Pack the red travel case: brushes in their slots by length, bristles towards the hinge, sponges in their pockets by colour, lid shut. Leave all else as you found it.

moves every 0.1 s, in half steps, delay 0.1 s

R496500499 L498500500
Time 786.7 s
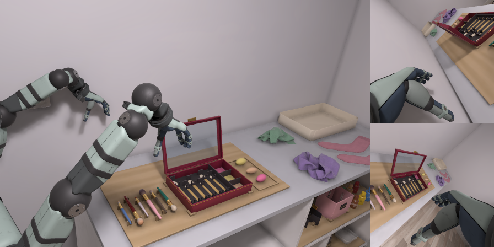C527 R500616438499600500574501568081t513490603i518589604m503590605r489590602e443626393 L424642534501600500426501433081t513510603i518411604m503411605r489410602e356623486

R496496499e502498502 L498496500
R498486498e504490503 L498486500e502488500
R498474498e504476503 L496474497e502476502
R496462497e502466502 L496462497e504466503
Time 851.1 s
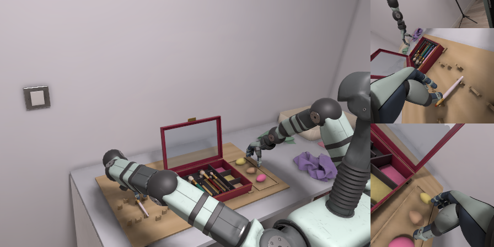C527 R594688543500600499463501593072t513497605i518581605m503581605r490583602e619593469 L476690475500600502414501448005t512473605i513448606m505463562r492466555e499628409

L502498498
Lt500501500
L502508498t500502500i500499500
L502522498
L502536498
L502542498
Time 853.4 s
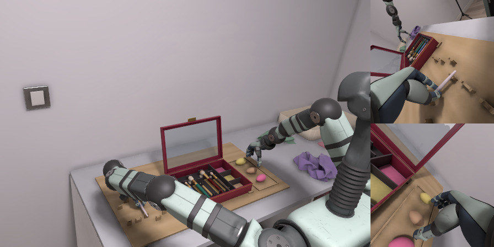C527 R594688543500600499463501593072t513497605i518581605m503581605r490583602e619593469 L476700475500600502415501448000t512470604i514454606m505463559r492466553e498633411

hold
Lm500500497r500500498
L502496498
L502484498t502491497i502510496r500500498
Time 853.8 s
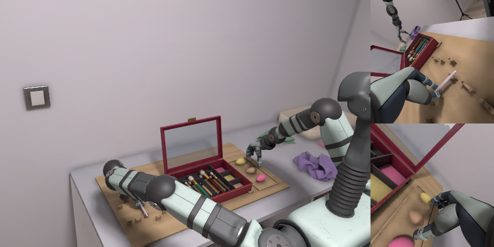C527 R594688543500600499463501593072t513497605i518581605m503581605r490583602e619593469 L476700475500600502415501448000t512469604i513454606m506463557r492466551e498633411

L504468499t502492498i502509497m500500498r500499498
L506448499t501493498i501508497
L512438502t501494498i501508498m500499500
L531446512i501507498m500500501r500499500
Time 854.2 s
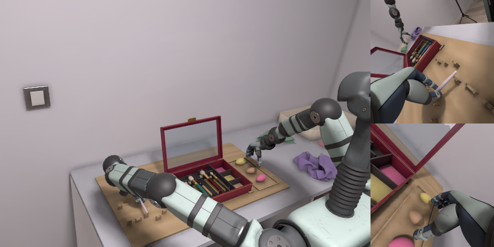C527 R594688543500600499463501593072t513497605i518581605m503581605r490583602e619593469 L476694475500600502414501448000t513470605i514453606m506463554r492465548e499630410

L557464524m500500502
L586480536r500500501
L607492547502500500500t501494499i501506498
L616496550504500503500m500500501r500500501
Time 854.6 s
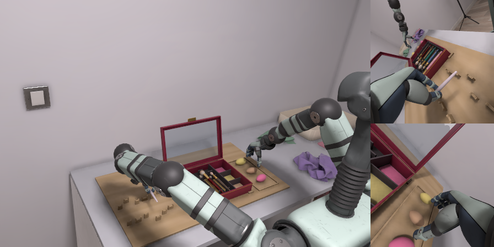C527 R594688543500600499463501593072t513497605i518581605m503581605r490583602e619593469 L487686480500600502414501448000t513470604i514454606m506463555r492465549e503620411

L616498550504498503500r500500501
L616498550504498503500e540472530
L616498550504498503500m500500501
L616498550506498503500
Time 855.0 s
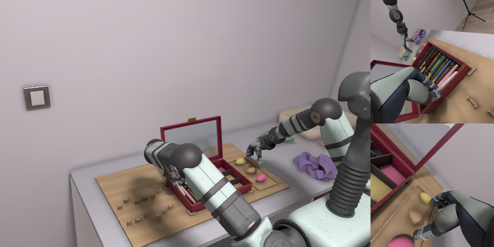C527 R594688543500600499463501593072t513497605i518581605m503581605r490583602e619593469 L512685492498600504415500447000t513470605i514453606m506463556r492465550e513611417

L612502550506496503500r500500501
L593514541506498503500
L569526528506498501500
L541528514504498501500
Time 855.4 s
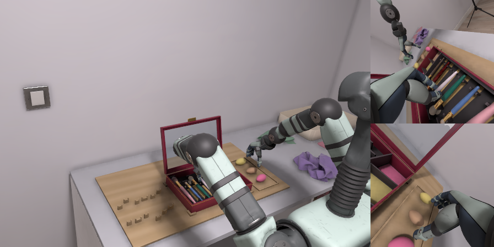C527 R594688543500600499463501593072t513497605i518581605m503581605r490583602e619593469 L535687503496600507416500446000t513470605i514453606m506463557r492465551e523607425

L516520504
L504510501
hold
hold
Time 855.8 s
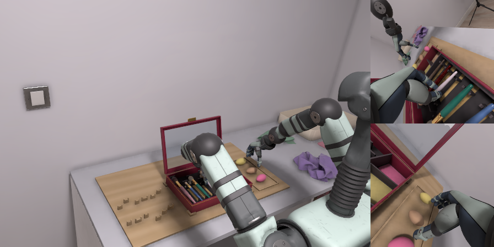C527 R594688543500600499463501593072t513497605i518581605m503581605r490583602e619593469 L540691505495600509417501445000t513470605i514453606m506463557r492465551e525609428

hold
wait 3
L499500496
Lt502494498i500506498
hold
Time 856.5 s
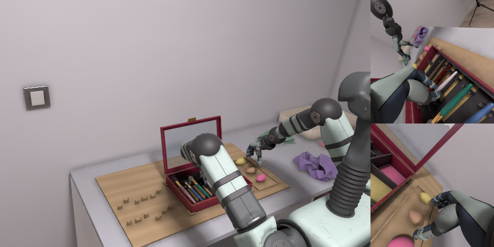C527 R594688543500600499463501593072t513497605i518581605m503581605r490583602e619593469 L540692505495600509416501445000t513470605i514453606m506463557r492465551e525609428

L500498498
hold
hold
L502502498502498500500
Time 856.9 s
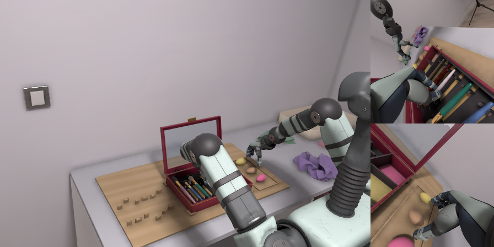C527 R594688543500600499463501593072t513497605i518581605m503581605r490583602e619593469 L540691505495600509416501445000t514470605i513453606m506463557r492465551e525609428

L504504501502496500500
L502508500
L502510498
L500510498496500497500
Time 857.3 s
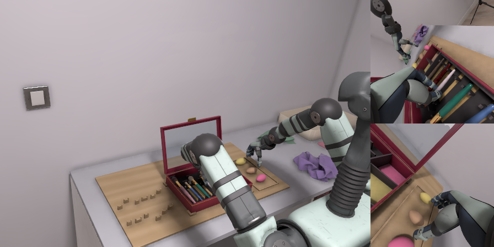C527 R594688543500600499463501593072t513497605i518581605m503581605r490583602e619593469 L540693505495599509417501444000t514470605i513453606m506463557r492465551e525609428

L500510498495500495500
L500510500495500495500
L500508500494500497500
L502504498496500497500
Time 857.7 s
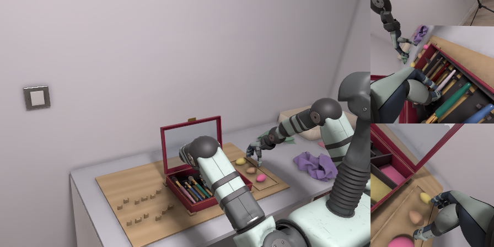C527 R594688543500600499463501593072t513497605i518581605m503581605r490583602e619593469 L540695505498600506417502444000t513470605i513453606m506463557r492465551e524612429

hold
L502498498500500500500
hold
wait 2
R502510500500498500500t500503500i500496500m500497500r500497500 Lt500497499i500503499
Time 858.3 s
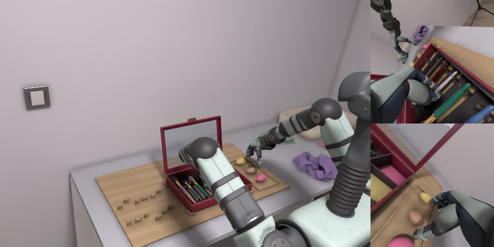C527 R594688543500600499463501593072t513497605i518581605m503581605r490583602e619593469 L540696505499600504417501444000t513470605i513453606m506463557r492465551e524613430

R501526504t500507500i500492500m500493500r500494500 L500500498t500499500i500501500
R503548506500498500500t500510500i500490500m500490500r500491500 Lt500501500i500499500
R503560506t500511500i500489500m500489500r500489500 L500500498
R502550502502498500500t500511500i500489500m500489500r500489500 Lt501501500i500499500
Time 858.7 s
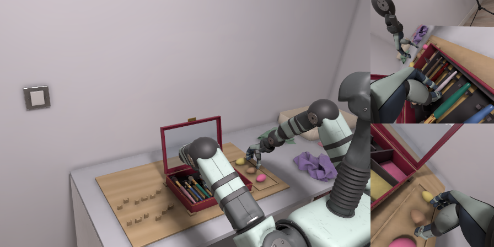C527 R594694544500600499462501593059t513503605i518574605m503575605r490577602e618596472 L540696505499600504417501444001t513471605i513452606m506463557r492465551e524613430

R500532498t500511500i500489500m500489500r500489500 Lt501501500i500499500
R501514496t500510500i500489500m500489500r500489500 L503496496t500504500i499496500
Rt500510500i500489500m500489500r500488500 L503492496
Rt500510500i500495500m500495500r500492500 L500482498t500501500i500496500m500500502r500501502
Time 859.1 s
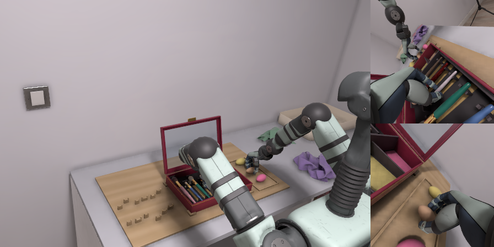C527 R594702544500600499461501592033t513516605i518561605m503562605r490563602e616600476 L540696505499600504417501444004t513473605i513451606m506463557r492465551e524613430

Rt500504500i500495500m500495500r500495500 L499470496i500498499m500501503r500501503
Rt500505500r500497500 L491456493t500498499m500501503r500501504
Rt500503499m500498500r500495500 L480448483t500498500m500501503
Rt501509498i500495499m500497499r500493500 L450456465m500500502
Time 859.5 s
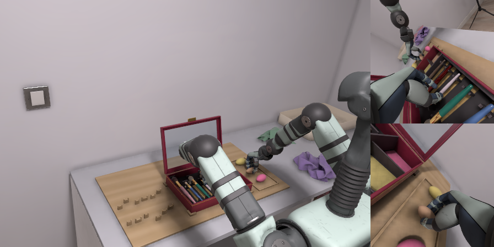C527 R594702544500600499462501592021t513521605i518555606m503555606r490555602e616600476 L540690505499600504417501444006t513474605i513448605m506464560r492466554e524610428

R500496498t501514496i500492498m500495498 L422468447498502500500m500500502
R500486498 L404476436
R500472498t500510497r500498500 L396480433498502498500i500501500
R500452498500498500500t500506498r500498500 L396482431498504498500
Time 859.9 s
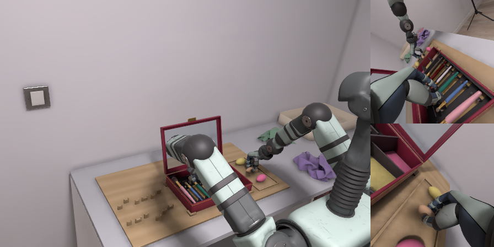C527 R594701545500600500462501592011t514528604i518551605m503552605r490549603e617600476 L524682495499600504417501444005t513473605i513448605m506464562r492466555e518606418

R501438496500494500500t500504499i499497499m500498500 L398482432498506500500
R498440488500488500500t500503500 L406482437498504500500
R489454474498480500500t500502500i500498500m500499500 L419484444496504499500
R474472452498462500500t499502500r500498499 L443490460
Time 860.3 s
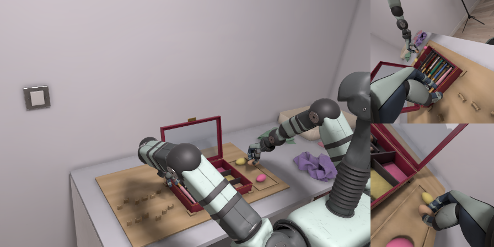C527 R594690543500600500457500590012t514527604i517551605m503552605r489548603e620594471 L502679481500600503415502447004t513473605i513448605m506464562r492466555e509607408

R462486436500446500500 L465494475498502500500
R461494430500434502500t499502500m500498500 L485496490
R463498432498424502500r500498500
R468500439498420500500 L504498501
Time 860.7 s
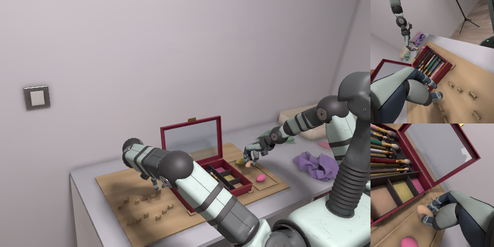C527 R586686531501600499427501568014t513525605i518551606m503552605r489547602e624590468 L493677474501600502414501448004t513473605i513449605m506464562r492466555e505610405

R471502448500420500500r500498500
R473504450500420502500
R476506454498420502500
R479510461498424500500
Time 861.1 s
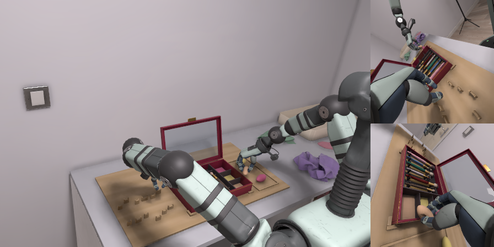C527 R579686519500600500401501515014t513524605i518551606m503551606r489545603e627591473 L493677475500600501414501448004t513473605i513449605m506464562r492466555e505610405

R484514468500434500500
R491512479500452502500
R496510487500470502500
R499504494500486500500
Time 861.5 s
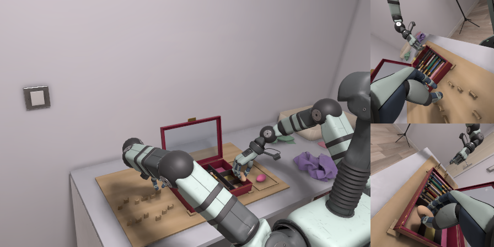C527 R575689512500600499406500467015t513524605i518551606m503551606r489545602e626598480 L493677475500600501414501448004t513473605i513449605m506464562r492466555e506610405

hold
hold
R502500498
hold
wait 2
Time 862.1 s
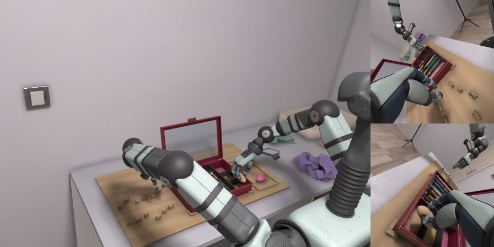C527 R574689512500600499408500461015t513524605i518551606m503551606r489545602e625599481 L493677475500600501414501448004t513473605i513449605m506464562r492466555e506610405

hold
hold
L504498499
hold
L504498499
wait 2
R502508500
R502520500
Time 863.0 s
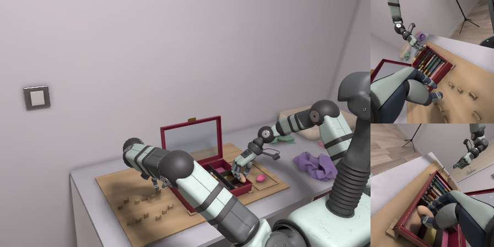C527 R574689512500600499408500461015t513524605i518551606m503551606r489545602e625599481 L493677475500600501414501448004t513473605i513449605m506464562r492466555e506610405

R502536500
R500544500500498498500
R500538500
R500524500
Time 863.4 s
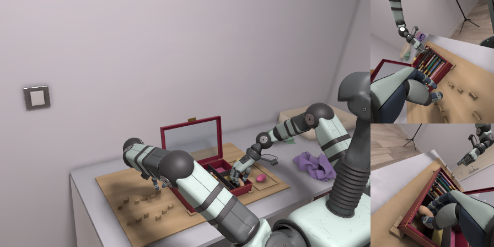C527 R574698512501600499408501460015t513524605i518551606m503551606r489545602e623603484 L493677475500600501414501448004t513473605i513449605m506464562r492466555e506610405

R502510498
hold
hold
hold
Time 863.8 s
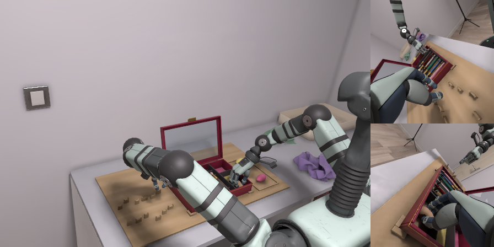C527 R574700512501600499408501460015t513524605i518551606m503551606r489545602e622605485 L493677475500600501414501448004t513473605i513449605m506464562r492466555e506610405

hold
R502496500t500501499i500502500m500502500r500503500
R502494498t500496499i500507500m500507500r500510500
R502492498t500493500i500510500m500510500r500513500
R502482498t500493499i500509499m500509499r501510499
R502468500r500509500
